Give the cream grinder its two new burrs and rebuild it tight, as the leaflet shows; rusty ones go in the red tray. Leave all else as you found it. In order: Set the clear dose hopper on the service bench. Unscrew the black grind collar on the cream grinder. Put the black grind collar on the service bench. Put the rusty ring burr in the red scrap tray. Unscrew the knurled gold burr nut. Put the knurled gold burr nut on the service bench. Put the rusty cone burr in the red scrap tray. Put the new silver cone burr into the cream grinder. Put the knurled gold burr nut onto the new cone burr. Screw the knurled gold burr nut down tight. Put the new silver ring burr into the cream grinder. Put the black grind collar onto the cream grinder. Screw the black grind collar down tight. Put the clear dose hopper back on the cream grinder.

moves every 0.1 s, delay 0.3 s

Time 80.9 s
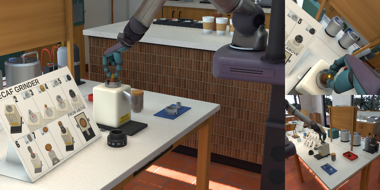C518 R468616681500600500411500545013t515531624i524559625m506559625r490540565l478539559e529506615

R502499501500465500500t501510497i498492498r500500497l500500498
R502499500500449500500i498493498r500501497l500500498
R502499501499438500500t501511497i498492497l500500498e475513542
R502499501499434500500t501512497i498491497m499493498r500501498l500501498
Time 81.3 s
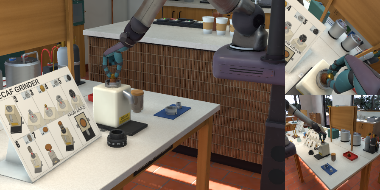C518 R468616681500600500406500533012t515532624i525559626m507559625r490540561l479540555e528506615

R502499501499432500500t501513496m499493497r500501498l500501498
R502499501499432500500m500494498
R502499501499432500500t501514496r500501499l500501499e480527539
R502499501499433499500m500495498l500501499
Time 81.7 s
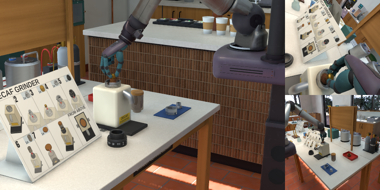C518 R468616681500600501407501464012t515531624i524558626m506559625r490541558l479540553e520510627

R502499501499433499500
R502499502499432499500r499501499
R502499502499432499500
R502499502499433499500
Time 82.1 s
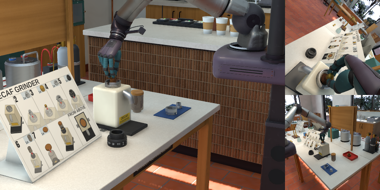C518 R468616680500600501461501408012t515531624i524558626m506559625r490542557l478542551e514518640

R502499501500433499500
R501499501500433499500
R501499501500433499500t501511497i498492497m500495498
R501499501499433499500t501512497i498491497
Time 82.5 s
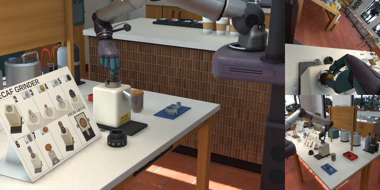C518 R469616681500600500539500408012t515532624i524558626m506559625r490543556l478542551e510528646

R501499501499433499500t501511497i498492497
R501499501500433500500t501510497i499493497m500496498
R501499501500433500500e512501442
R501499500500433499500t501511497i498492497e518510430
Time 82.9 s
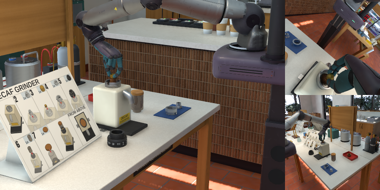C518 R469616681500600500593500463012t514532624i524558626m506559626r490543556l478542551e508535640

R501499500501433499500t501513496m500495498e524523421
R501498500501432499500t501511497e530520424
R501498500501432500500t501513496e534507434
R501498500500432500500i498491497e536495446
